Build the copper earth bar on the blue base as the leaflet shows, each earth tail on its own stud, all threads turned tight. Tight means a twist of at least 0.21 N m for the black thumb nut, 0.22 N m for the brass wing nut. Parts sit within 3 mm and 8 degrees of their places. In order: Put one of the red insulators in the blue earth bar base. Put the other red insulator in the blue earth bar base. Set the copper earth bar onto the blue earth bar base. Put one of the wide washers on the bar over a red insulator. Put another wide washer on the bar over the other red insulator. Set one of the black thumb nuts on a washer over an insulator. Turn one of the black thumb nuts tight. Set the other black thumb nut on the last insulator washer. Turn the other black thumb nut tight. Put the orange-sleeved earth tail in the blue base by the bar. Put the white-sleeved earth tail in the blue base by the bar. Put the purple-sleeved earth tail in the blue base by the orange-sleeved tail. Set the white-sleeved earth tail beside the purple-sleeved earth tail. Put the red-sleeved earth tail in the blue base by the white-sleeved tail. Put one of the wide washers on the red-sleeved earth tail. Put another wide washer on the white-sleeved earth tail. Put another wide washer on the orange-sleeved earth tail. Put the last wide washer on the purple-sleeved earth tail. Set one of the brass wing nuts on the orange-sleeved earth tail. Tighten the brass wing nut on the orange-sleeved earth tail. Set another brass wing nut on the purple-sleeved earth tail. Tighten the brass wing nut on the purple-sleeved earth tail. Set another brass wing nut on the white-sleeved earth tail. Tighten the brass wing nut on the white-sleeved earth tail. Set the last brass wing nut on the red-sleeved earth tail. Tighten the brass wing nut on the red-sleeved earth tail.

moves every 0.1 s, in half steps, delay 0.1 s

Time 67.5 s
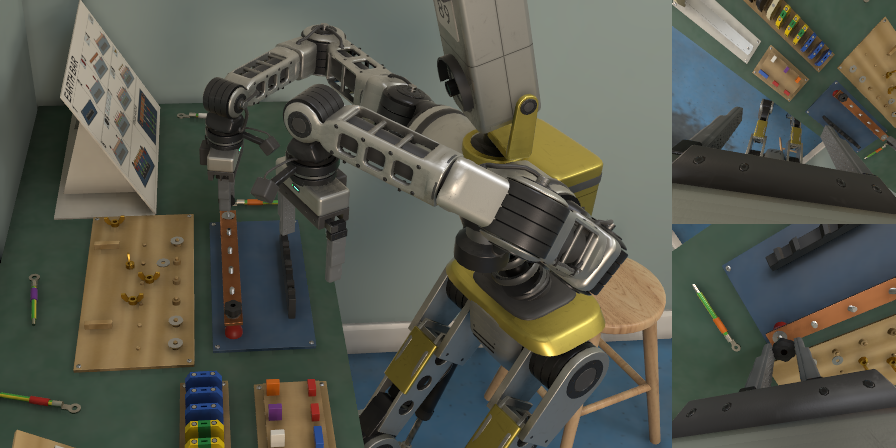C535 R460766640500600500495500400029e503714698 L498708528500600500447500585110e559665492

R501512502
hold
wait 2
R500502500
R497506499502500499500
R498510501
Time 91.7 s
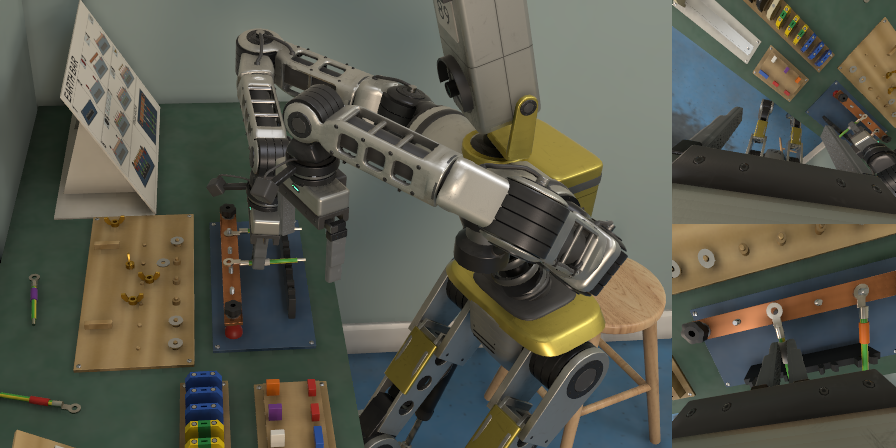C535 R476770599490599501490498599011e473706670 L498708528500600500447500585110e559665492

hold
hold
R502500499498500501500
R505500502
R505502502497500499500
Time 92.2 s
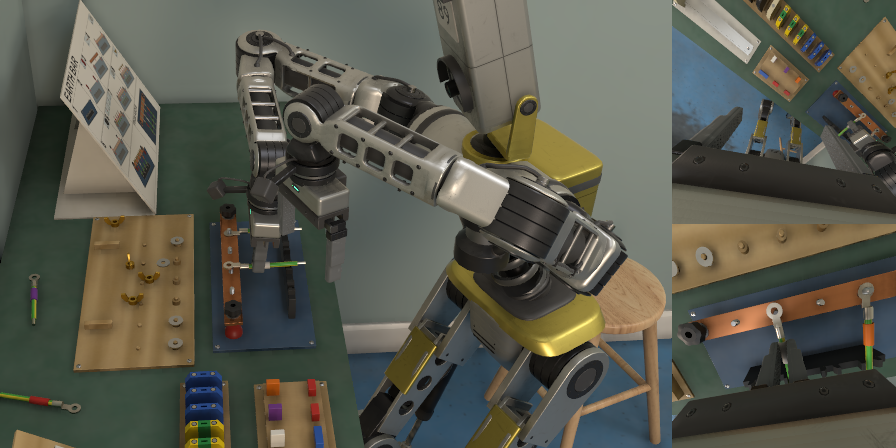C535 R476770599489599500490499599011e473706671 L498708528500600500447500585110e559665492

R503506501
R500510500
R500512500
R500512500
R500512500
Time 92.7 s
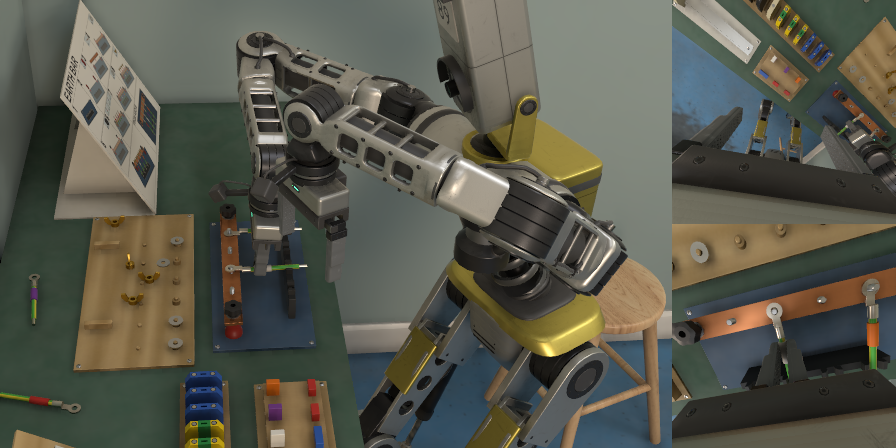C535 R477772600490599499489500599011e473707671 L498708528500600500447500585110e559665492

R500510500
hold
hold
R500494500
R500484500
R500478500
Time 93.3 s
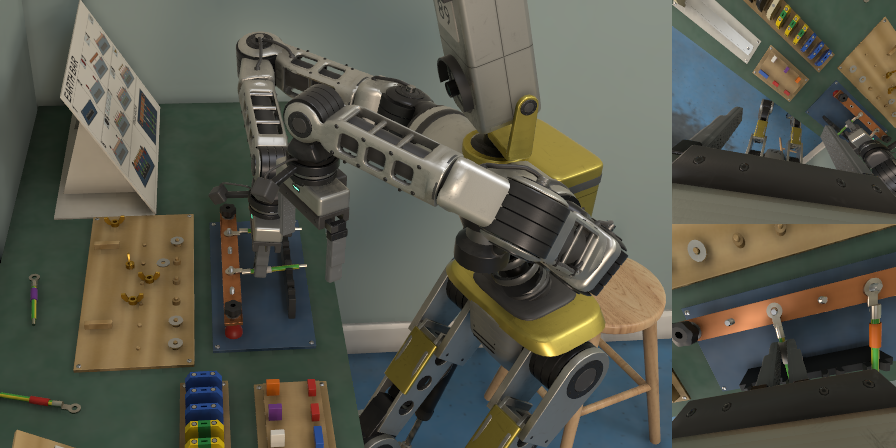C535 R477773600490599499490500599011e473707671 L498708528500600500447500585110e559665492

R500480500
R500488500498500501500
hold
hold
hold
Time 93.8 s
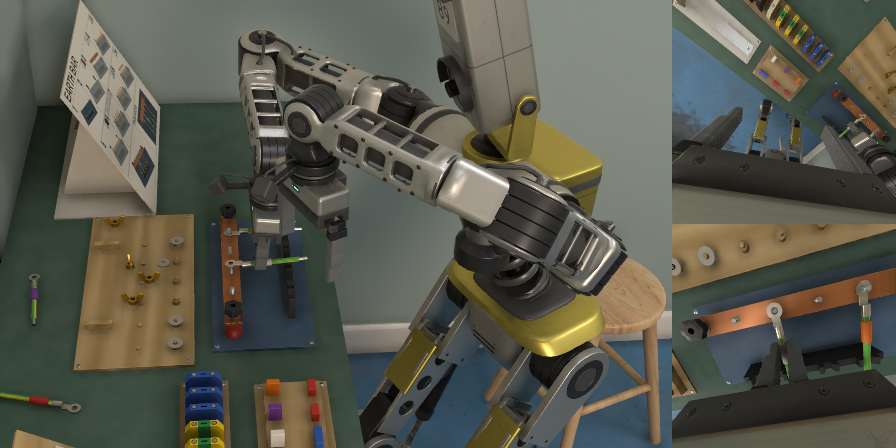C535 R477769600489599498490501599011e474706672 L498708528500600500447500585110e559665492

R499502498
R500506500497500499500
R500508500
R500510500
R500512500
R500512500
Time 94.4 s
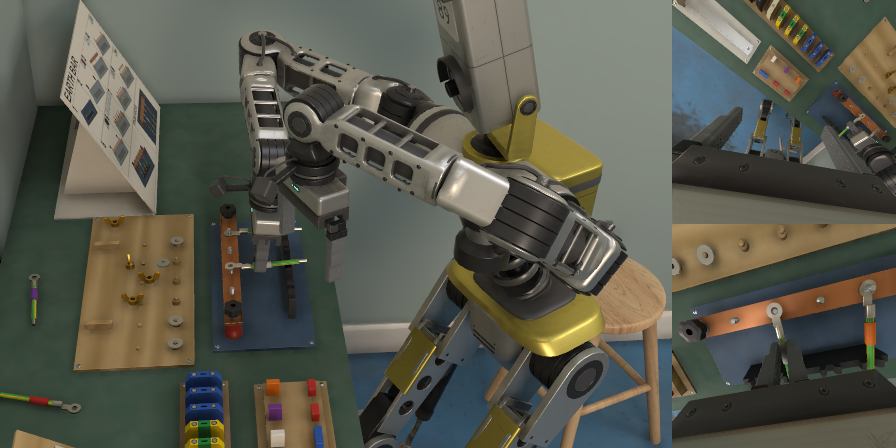C535 R477771599490599497490502599011e474707672 L498708528500600500447500585110e559665492

R500512500
R500510500
R500508500
hold
R500504500
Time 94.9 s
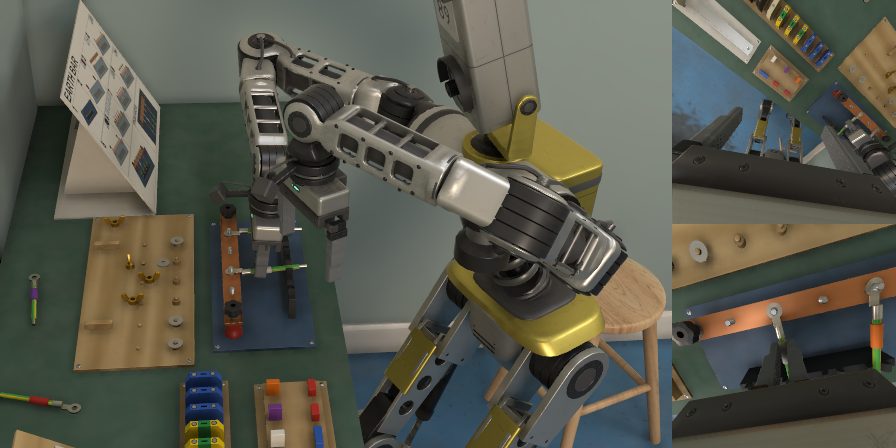C535 R477773600490599497490502599011e474708672 L498708528500600500447500585110e559665492

hold
hold
R500500500
hold
hold
hold
R500500500500500500515
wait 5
R500482500
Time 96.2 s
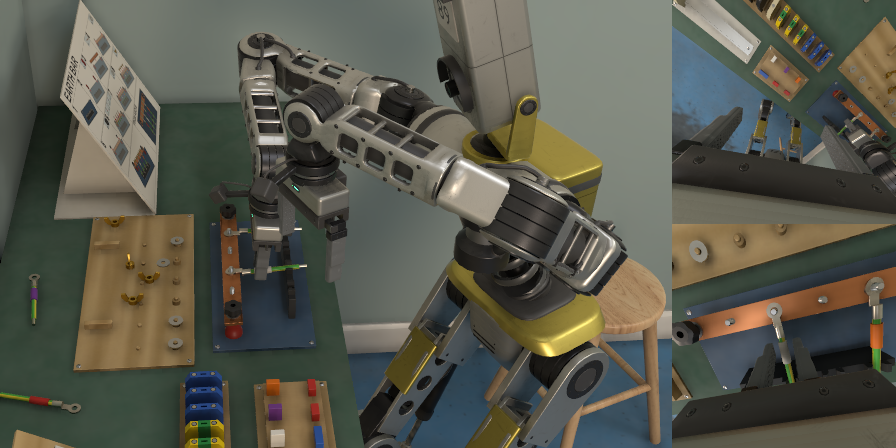C535 R477773600490599497490502599026e474708672 L498708528500600500447500585110e559665492

R497466499500502500500
R480456497499512498500
R457456496498524496500
R429458495499534494500
R408460493499540494500
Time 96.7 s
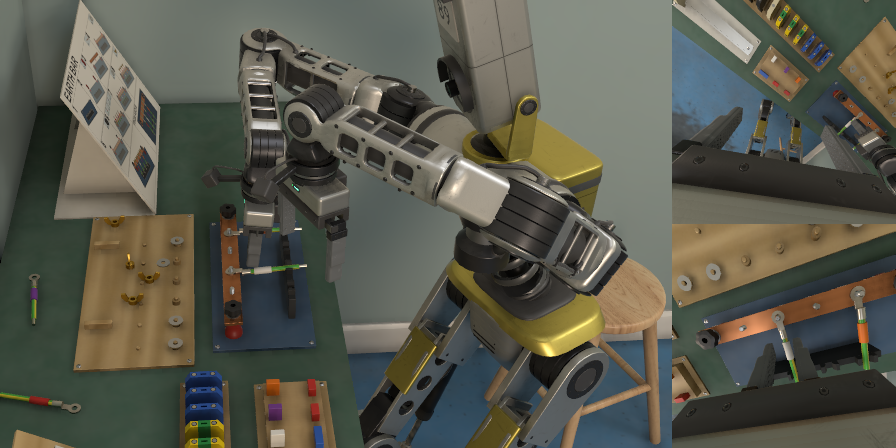C535 R470764599491600497502503600026e474705672 L498708528500600500447500585110e559665492

R396466492499542494500
R392472492500544496500e484484470
R389478491500546496500e480480459
R388482490500546496500e478488455
R389488491500544496500e475494445
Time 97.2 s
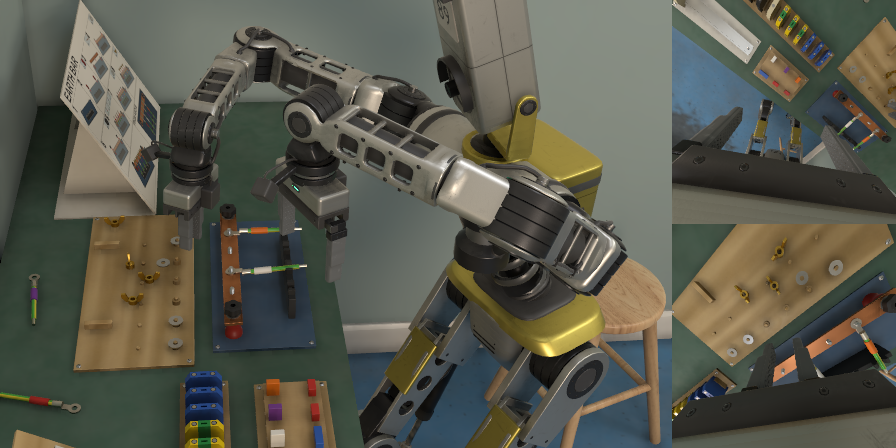C535 R445756597496600499538503593026e471702666 L498708528500600500447500585110e559665492

R394498493501542497500e478494442
R415512493501536497500e480500445
R438522495502528499500
R467526497502516499500
R488524499
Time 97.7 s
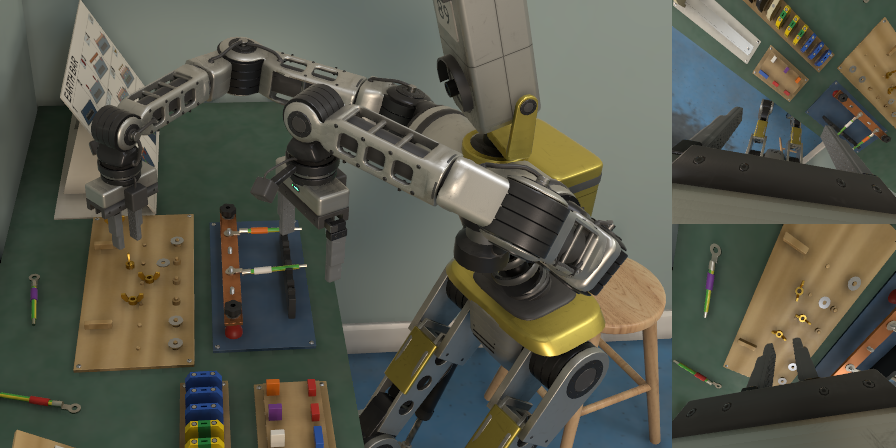C535 R419757595500600500569500573026e465702650 L498708528500600500447500585110e559665492

hold
R500504500
hold
hold
R501500502
R506500506 B502500501
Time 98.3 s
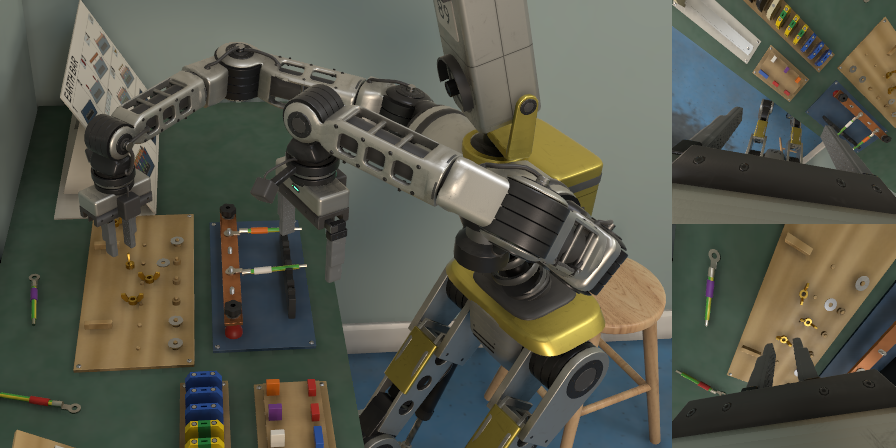C535 R419760595500600500569499572026e465703650 L498708528500600500447500585110e559665492

R509500509 L502500499 B505500502
R513500511 L501500497 B508500504
R516500514500502500500 L501500497500498500500 B510500505
R521500518 L503500496 B512500506
R522500524 B514500506
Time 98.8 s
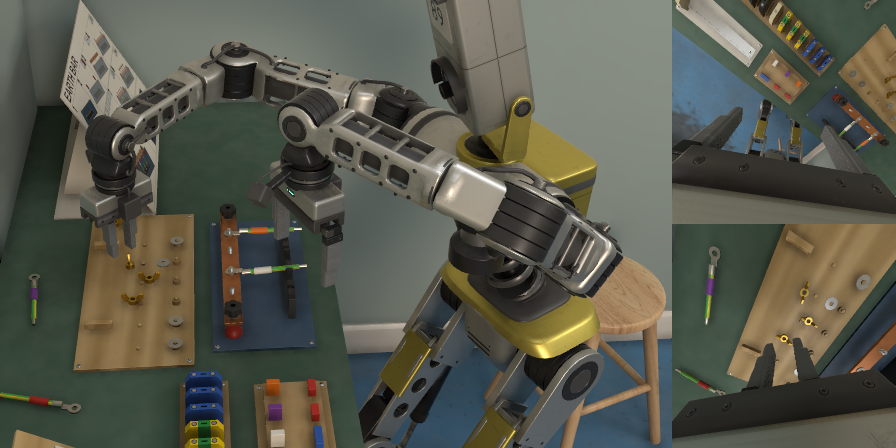C535 R419759594500600500569500573026e462703652 L496708524500600500445500583110e558665489

R523500526500502500500 L501500497 B515500507
R524500528 B515500507
R527500529500502500500 L502500499 B515500507
R525500530500502500500 B515500507
R522500529500502500500 B514500506
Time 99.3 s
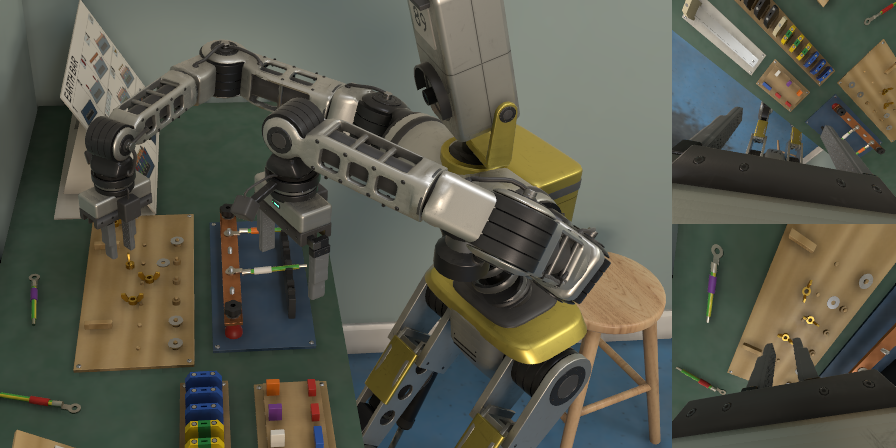C535 R419759593500600500568500573026e458704654 L491708518500600500443500582110e554665485

R521500527500504500500 B512500506
R519500524 B510500505
R515500519 L498500501 B508500504
R511500517501502497500 L496500502 B506500503
R507500512 L497500504 B504500502
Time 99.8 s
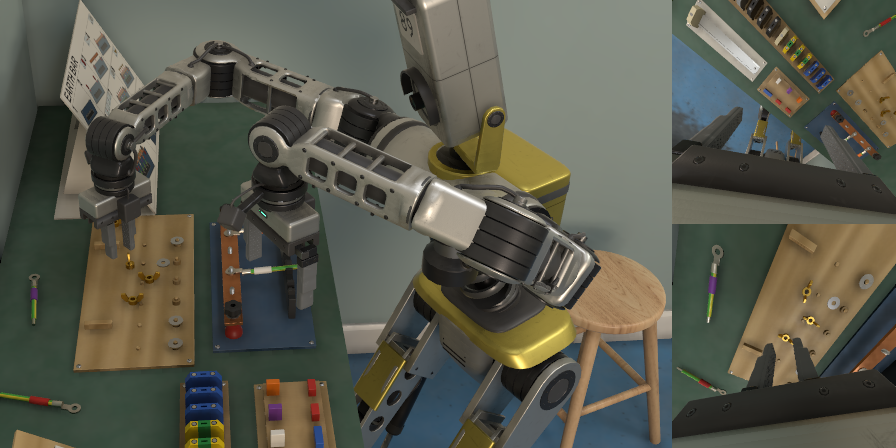C535 R419760594499600500568500573026e455705656 L487708513500600500441500581110e551665481

R504500507500502500500 L499500503500502500500
R501500506 L499500503
L497500504
hold
hold
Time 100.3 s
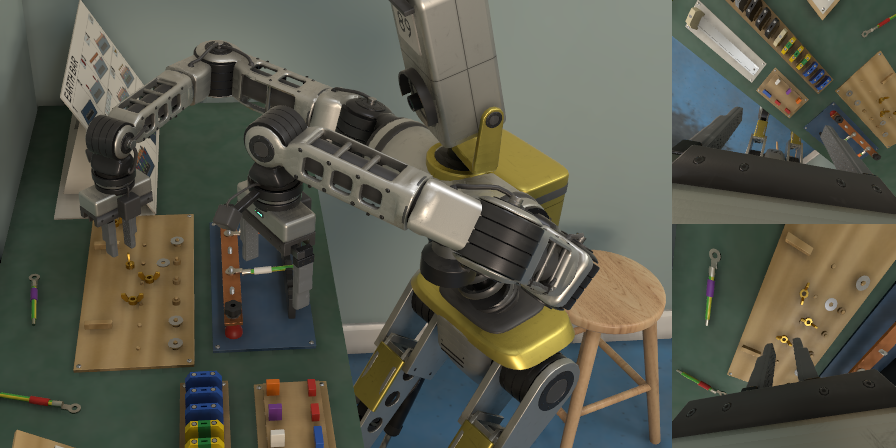C535 R419760595500600500569500572026e455705657 L486708513500600500442500581110e550665481

hold
R472498503495512498540
R441500504486526496540
R414516505483538493537
R399534506480544493500
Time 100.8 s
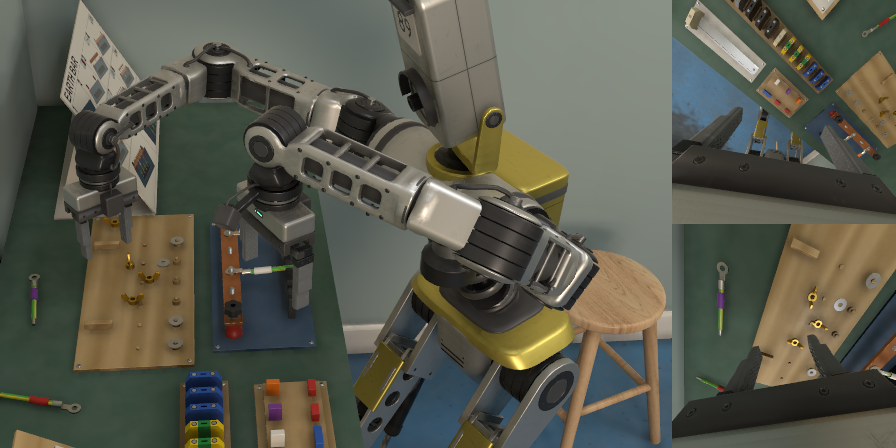C535 R408761595502600492580503559070e453706655 L486708513500600500442500581110e550665481

R395548507478548489500
R400556504480546488500
R426560497483540489500
R452556491486530491500
R477542492494516497500
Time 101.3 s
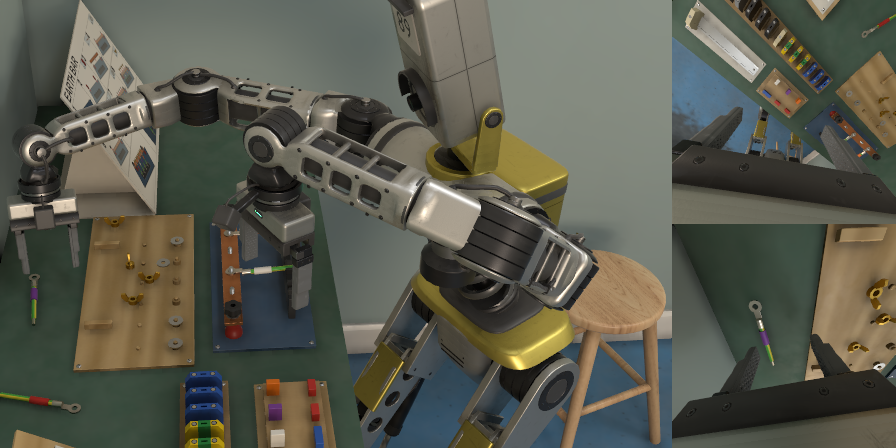C535 R386775596507596474597500525071e447713640 L486708513500600500442500581110e550665481

R494526494
R500512496
hold
R500500500
hold
R500502500
R502516495499502498500
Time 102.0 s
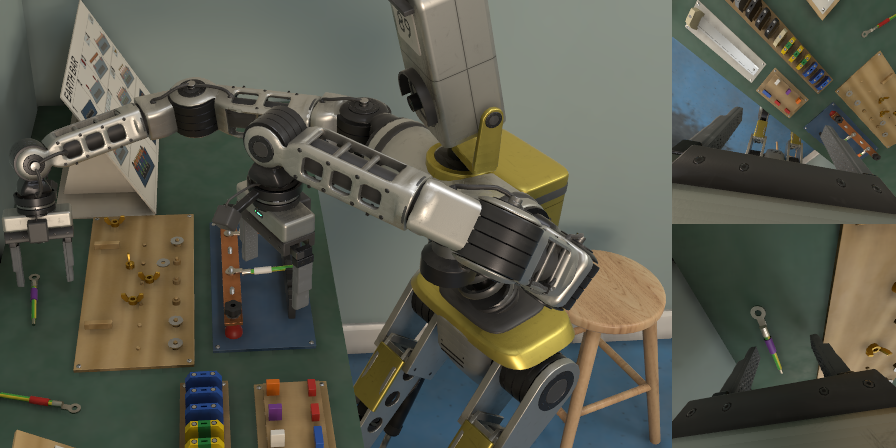C535 R385778595506596473597500523071e447715639 L486708513500600500442500581110e550665481

R504530491
R502528492
R500514496
R501506497
hold
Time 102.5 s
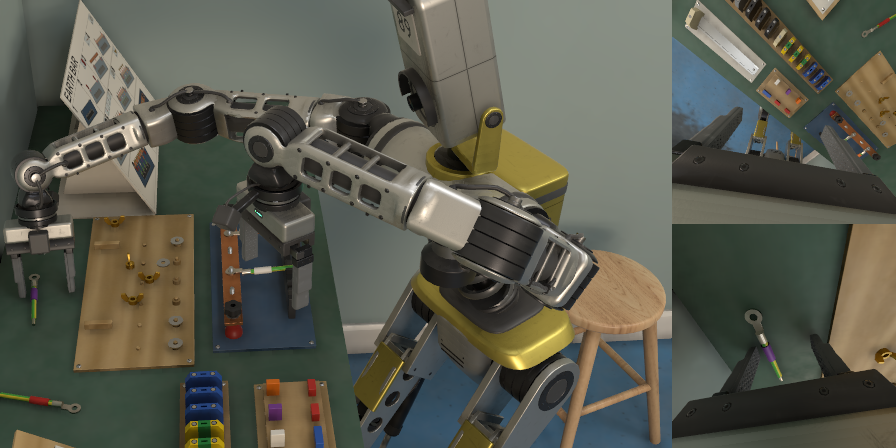C535 R386783593506596473598500522071e447717637 L486708513500600500442500581110e550665481

hold
R500500500500502500460
R500500500500502500460
R500500500500500500460
R500500500500498500478
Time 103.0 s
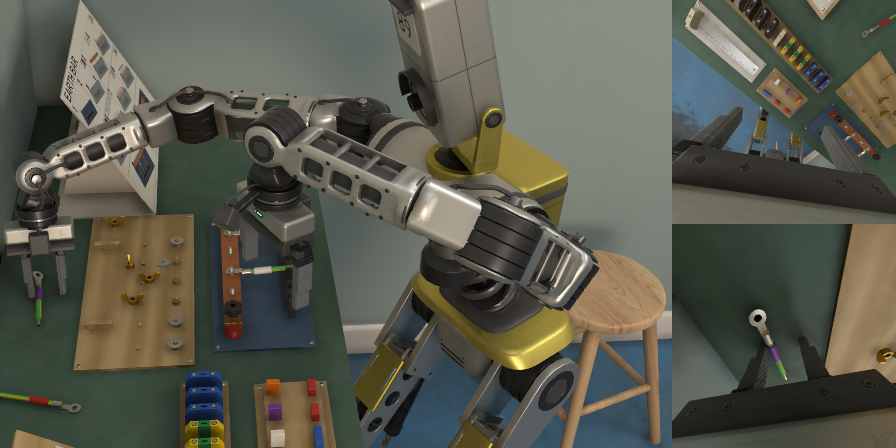C535 R386784593506596473598500521031e447717637 L486708513500600500442500581110e550665481

hold
hold
hold
R500500500500502500497
hold
R500500500500500500500
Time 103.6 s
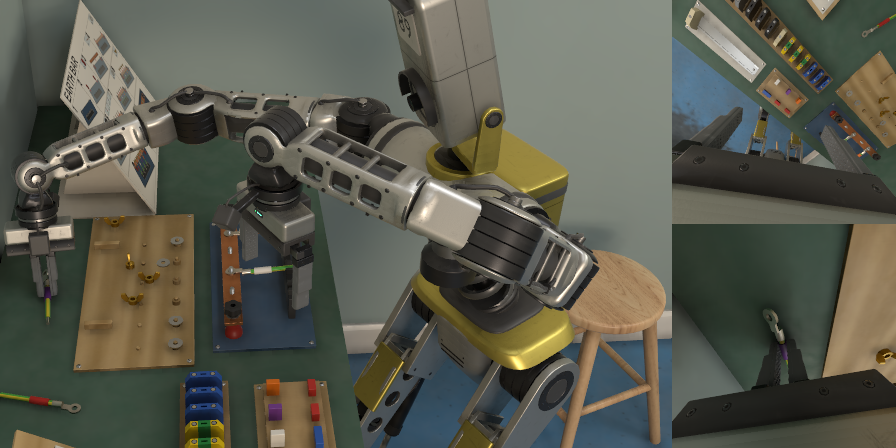C535 R386784593506596473598500521011e447717637 L486708513500600500442500581110e550665481

hold
R500496500
R500484500
R504470503500498500500
R523460506501486502500
R547452511504472503500
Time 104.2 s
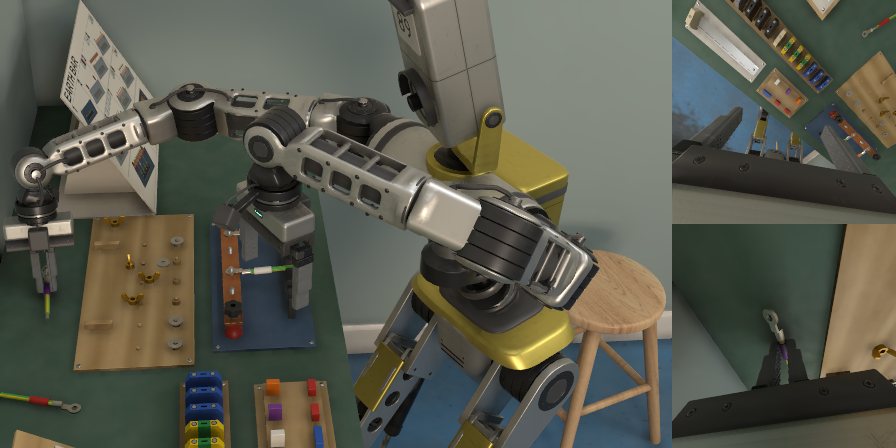C535 R386779593507596473597500523011e447714641 L486708513500600500442500581110e550665481

R578454519505460504500
R601458523505450504500
R616464526505446502500
R621468526505446502500
R623472527504444500500
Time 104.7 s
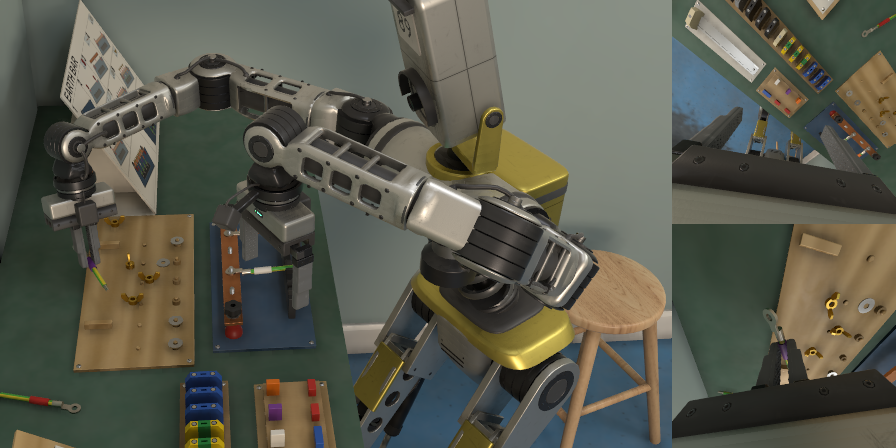C535 R411768599512598482580501561011e457710661 L486708513500600500442500581110e550665481

R624476529504444498500
R624480529503444496500
R626482528502444495500
R626484528501444493500
R625488526501444493500
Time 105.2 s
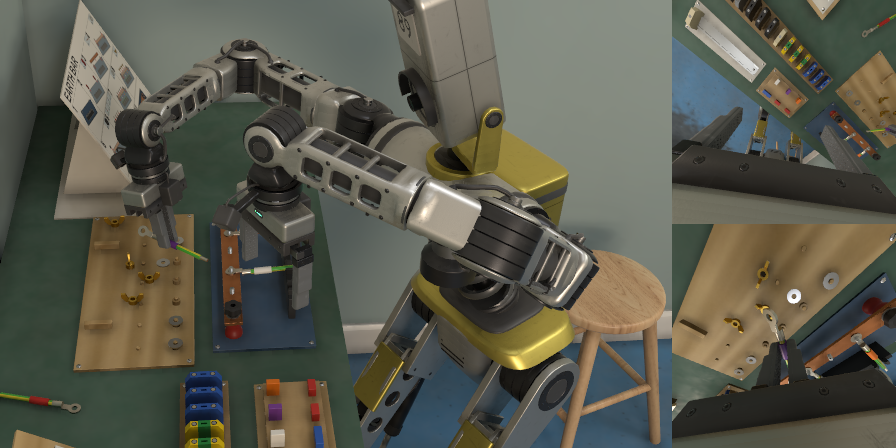C535 R444762606520598492539499592011e469711675 L486708513500600500442500581110e550665481

R623496527498444492500
R618504525497448490500
R595516521500456491500e529508521
R569524515498466492500e517510511 Le500504500
R538526507499480494500
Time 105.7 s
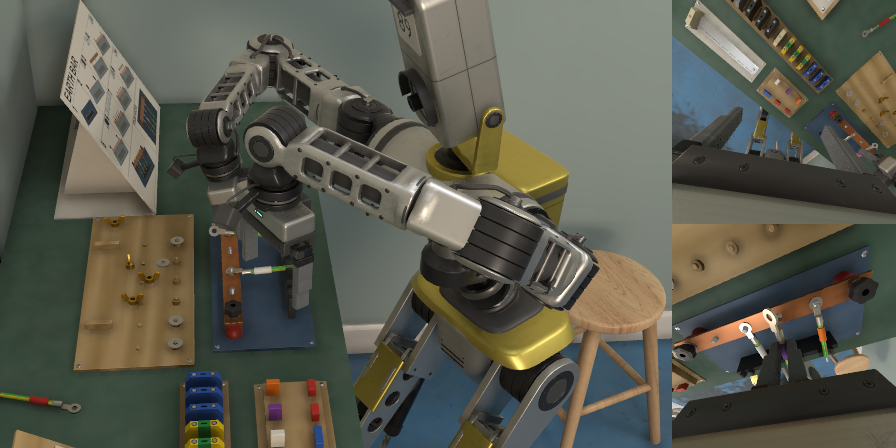C535 R473764613526596502494499600011e478713681 L487708513500600500442500581110e550665481

R513522502
hold
R500504500
hold
hold
R500490500
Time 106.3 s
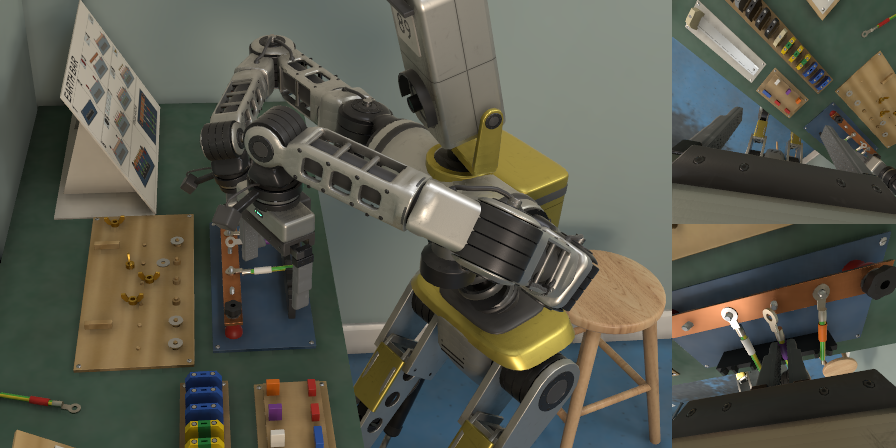C535 R476767613528596503489500599011e478713682 L486708513500600500442500581110e550665481

R500476500
R499462498
R499456503
R496458522
R496464548
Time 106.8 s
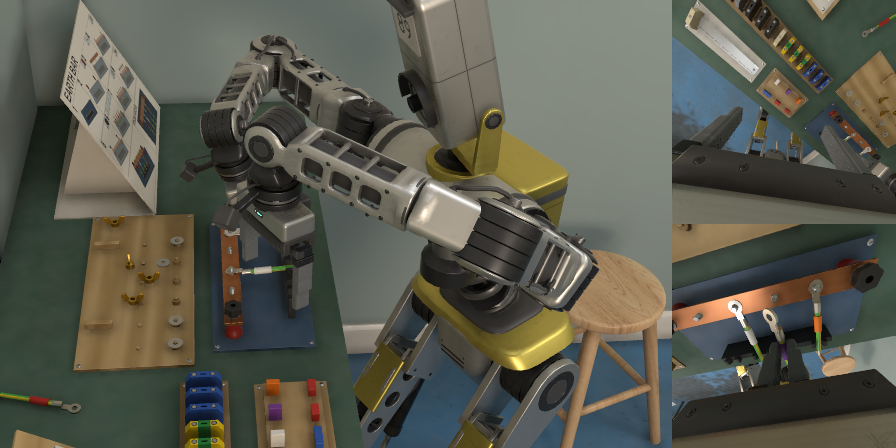C535 R476759614528596503489500599011e480713683 L486708513500600500442500581110e550665481

R496476577e577524538
R495490596e597522541
R494504608e615502541
R494512612e617474533
R494520612e610456518
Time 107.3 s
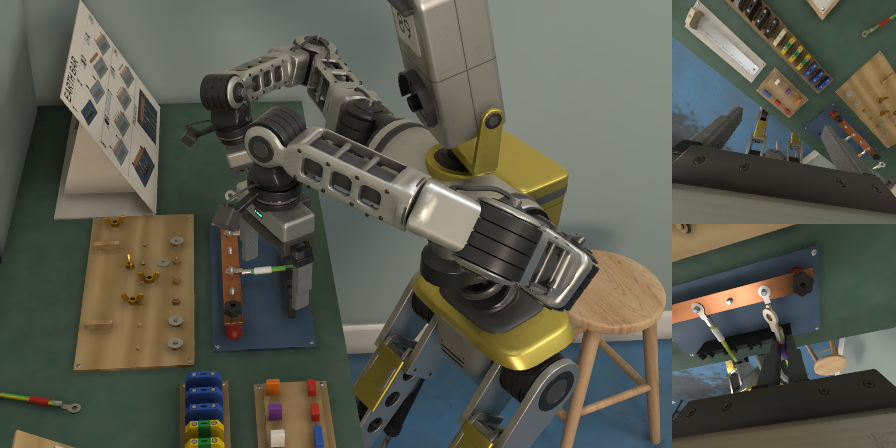C535 R475755637528596502489501599011e506714692 L486708513500600500442500581110e550665481

R495528609e592440507
R496538607e574436499
R496548602e552456495
R495564589e530488497
R496574573e513506500
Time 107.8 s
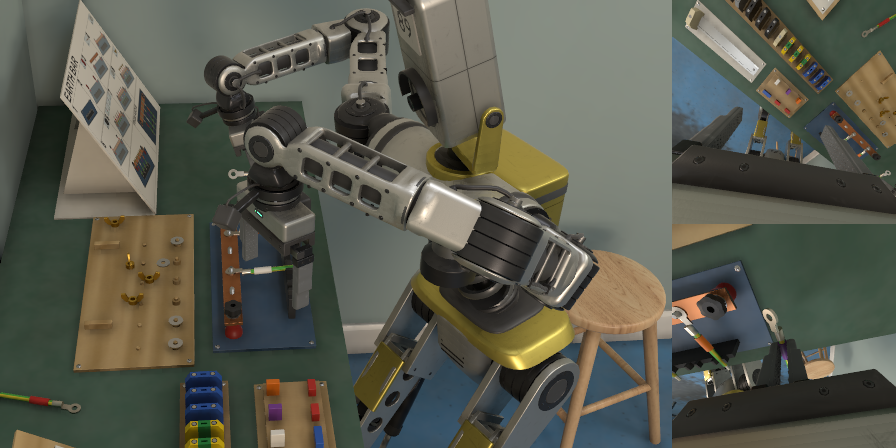C535 R474765666528596503489500599011e524703693 L486708513500600500442500581110e550665481

R498574547e503508501
R498564522e489510501
R499546507
R498528501
R499518498
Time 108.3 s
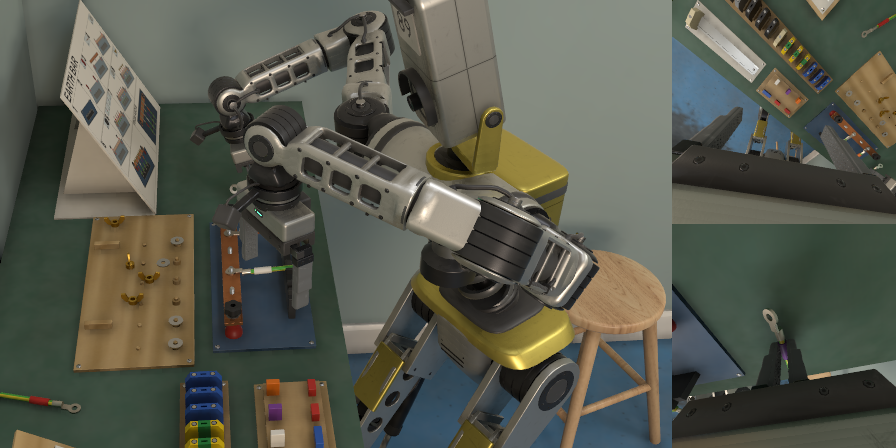C535 R473781674528596503489500599011e523705693 L486708513500600500442500581110e550665481

R499510498500500500524
R500506500
hold
R500500500
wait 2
R486498496498500510500
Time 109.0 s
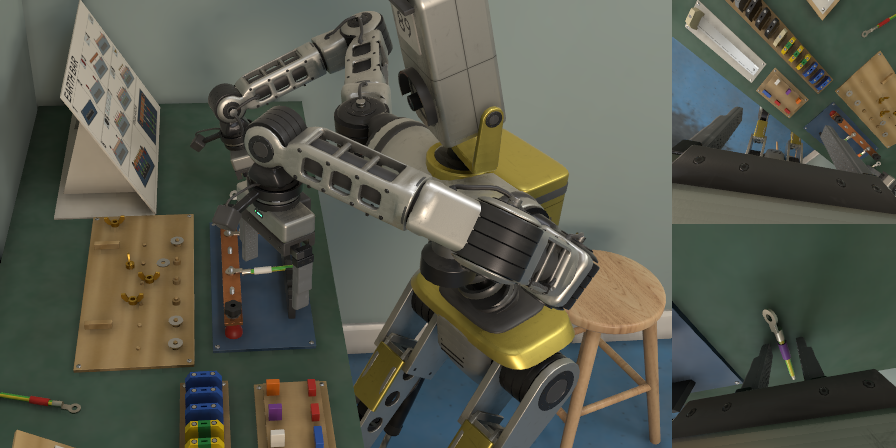C535 R473784674528596503489500599035e522705693 L486708513500600500442500581110e550665481

R470496491498500522500
R458494486497500529500e518512499
R453492484496500531500e522518499
R457494487496500527500e521516500
R468494490498500522500
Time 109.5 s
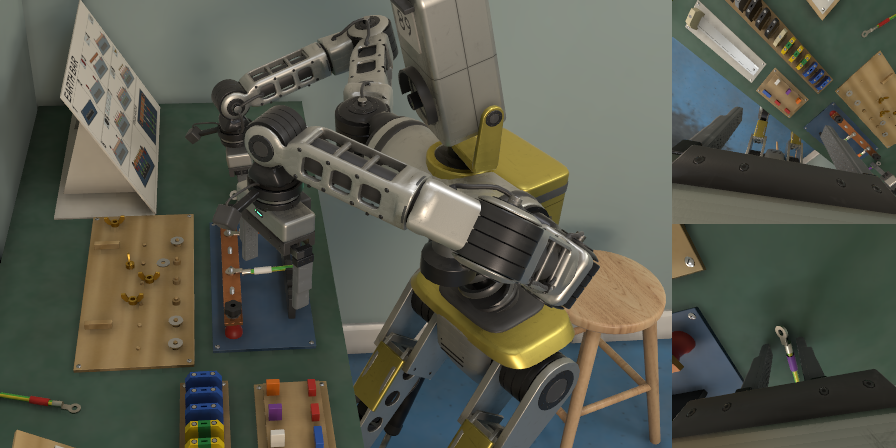C535 R464783671507600501489500599035e526708693 L486708513500600500442500581110e550666481

R483496489
R497500486
R502500483
R502500483
R501500481
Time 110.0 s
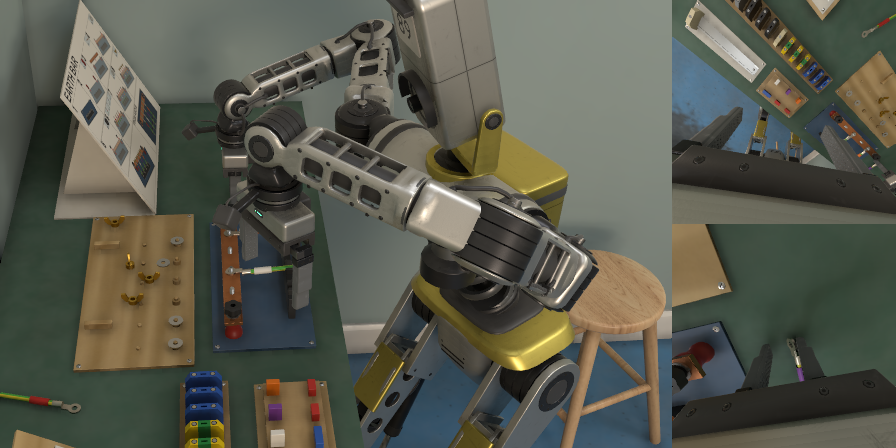C535 R461782668500600500489500599035e526709693 L486708513500600500442500581110e550665481

R503500480
R502500483
R501498486
R502492490
R504484498500500500491
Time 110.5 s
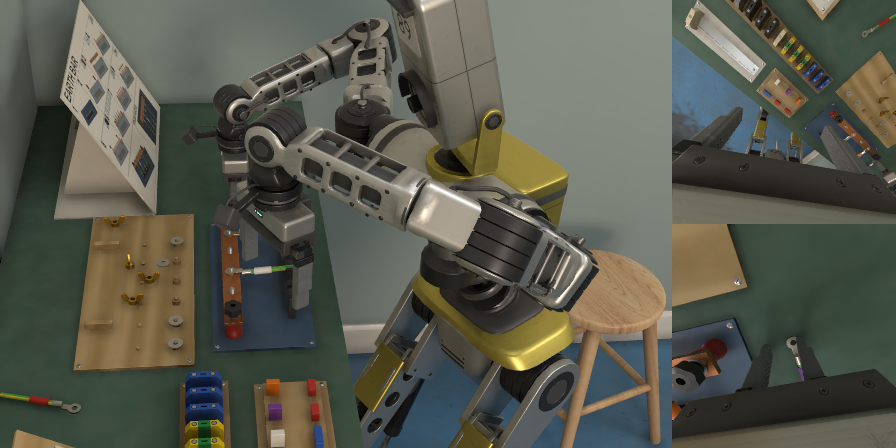C535 R462781663500600500489500599035e525708693 L486708513500600500442500581110e550666481

R519484510e533502498
R538490520
R547496525
R547500525
R537500519
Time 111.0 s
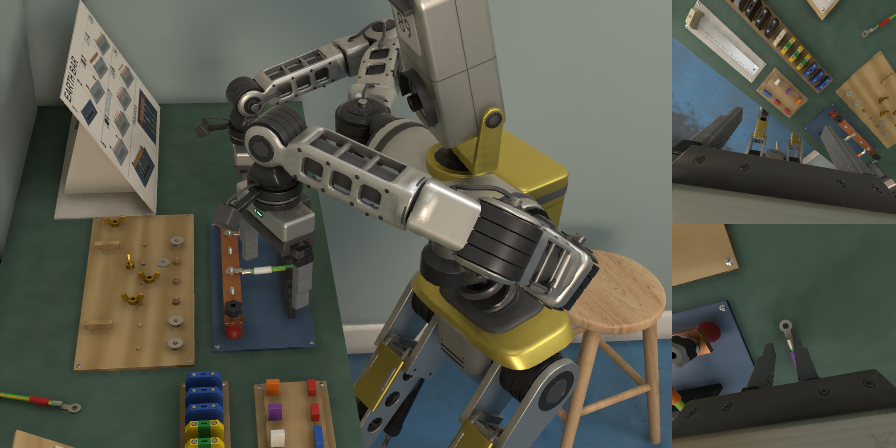C535 R468779667500600500489500599026e534707692 L486708513500600500442500581110e550665481

R523500513e530482493
R510500506e514482497
R504500503500500500500
hold
hold
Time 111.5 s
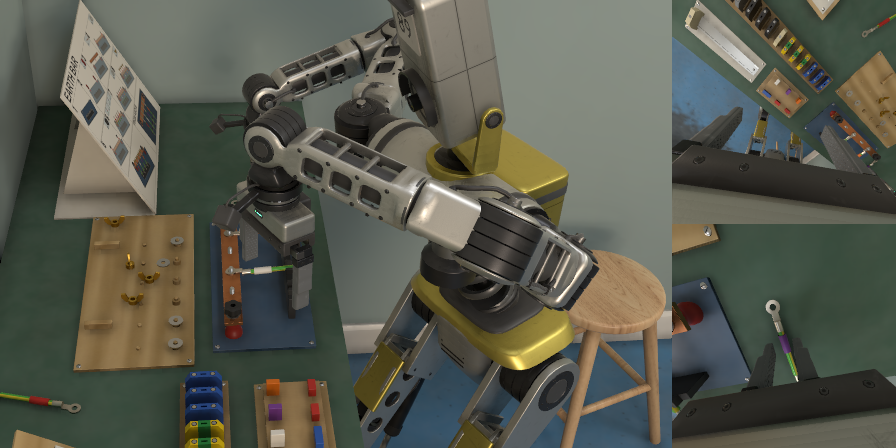C535 R474779670500600500489500599026e540704690 L486708513500600500442500581110e550665481

R496506500505492470500
R493510499508484443500
R495518498506488456500
R504522500503496485500
R508518502
